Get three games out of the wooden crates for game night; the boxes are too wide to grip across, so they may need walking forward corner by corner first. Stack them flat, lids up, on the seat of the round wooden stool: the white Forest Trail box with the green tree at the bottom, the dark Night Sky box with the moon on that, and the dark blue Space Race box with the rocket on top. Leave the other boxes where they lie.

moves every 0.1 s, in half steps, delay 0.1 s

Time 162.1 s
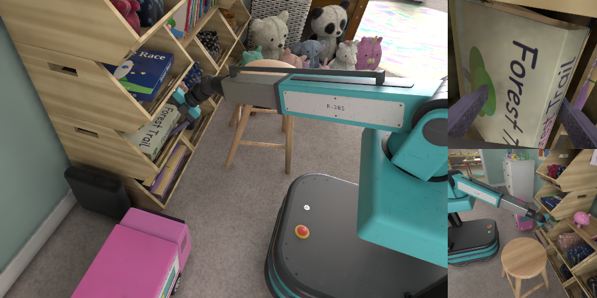C547 R446706468427568489568570480104e515649460

R502466500508500529500
R504460498510500533500
R506460498510500535500
R506462498510500535500
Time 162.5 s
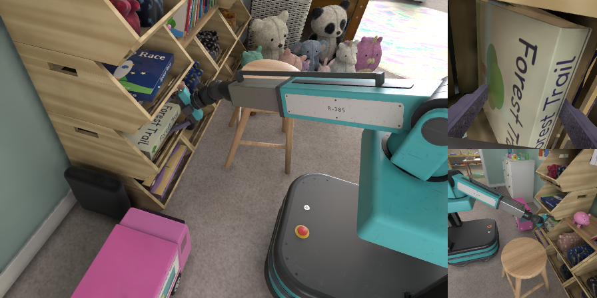C547 R447700468416553493553583484104e522652457

R506462498510500535500
R506466498508500531500
R504472498507500524500
R502482500503500514500
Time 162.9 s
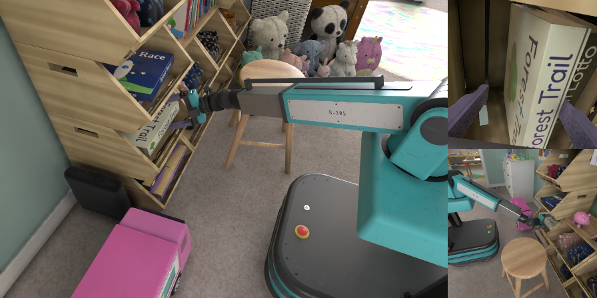C547 R448693467406534495534594490104e530658455

R500490500502500506500
R500496500
hold
hold
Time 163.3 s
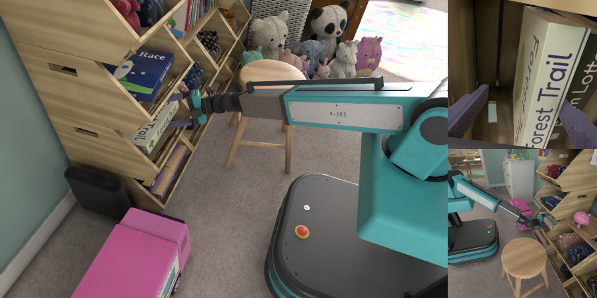C547 R448690467403525496525596493104e531660454

R500500500500500500460
R500500500500500500460
R500500500500500500460
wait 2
R500498500500500500460
R500498500500500500468
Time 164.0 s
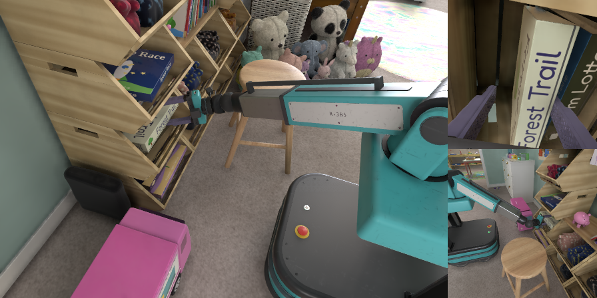C547 R449690467403525496525597493080e531660454

hold
hold
hold
hold
